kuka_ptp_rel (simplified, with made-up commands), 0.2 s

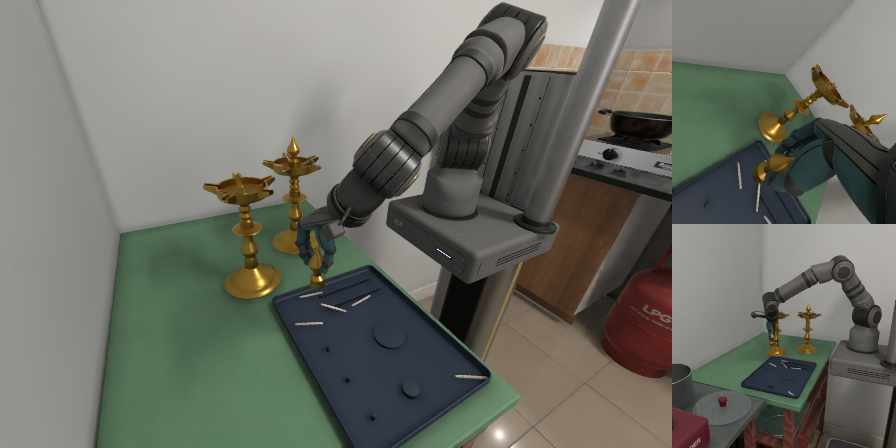R joints -54 34 -33 94 -21 63 109, 487 113 171, 0 0 -100, 29 -96 0, 23, tips 13 21 104, 18 56 105, 3 57 105. Torso joints 575. Base. Camera 664 483 467, -44 -76 -48, -88 48 4

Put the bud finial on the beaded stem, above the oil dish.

PTP_REL {A1 1.14, A2 -4.17, A3 -1.60, A4 -1.34, A5 -1.75, A6 3.22, A7 -4.17}
GRIP(8.1)
